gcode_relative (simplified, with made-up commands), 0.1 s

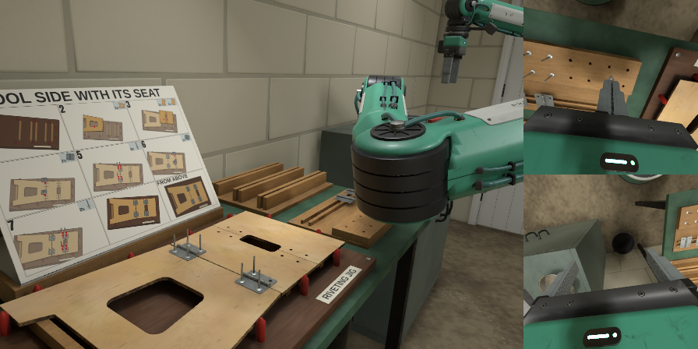R 458 -344 320, 0 0 -100, 0 100 0, 110. L 477 203 85, 0 0 -100, 1 100 0, 1. Base. Camera 218 972 338, 56 -78 -27, -81 -59 4

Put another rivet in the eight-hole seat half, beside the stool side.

T2 G91 G1 X1.6 Y23.6 Z-0.2 A0.0 B0.0 C0.0 S0.1
